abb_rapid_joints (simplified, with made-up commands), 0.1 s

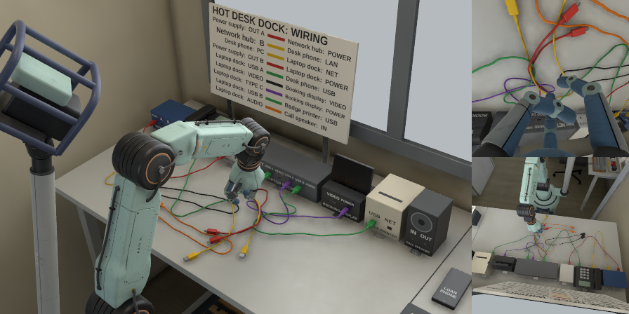R joints 2 3 99 15 62 -85, 470 39 89, 6 22 -97, 24 94 23, 31, tips 0 29 102, 18 11 146, -18 10 146. Torso joints 41. Base. Camera -497 -860 1179, 59 56 -58, 65 -76 -7
MoveAbsJ [2.2,2.9,98.7,15.1,62.2,-84.6], v10, fine, tool0;
g_MoveTo 30.6;
Set_thumb [0.0,28.6,102.2];
Set_index [17.8,10.6,146.3];
Set_middle [-18.0,10.3,146.4];
Set_torso [41.3];
Set_base [0.0,0.0,0.0];

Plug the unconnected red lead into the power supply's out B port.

MoveAbsJ [2.2,2.5,99.5,15.1,62.1,-85.6], v40, fine, tool0;
g_MoveTo 30.5;
Set_thumb [0.0,28.8,102.7];
Set_index [17.7,10.6,146.3];
Set_middle [-18.1,10.3,146.3];
Set_base [-0.1,0.1,0.0];
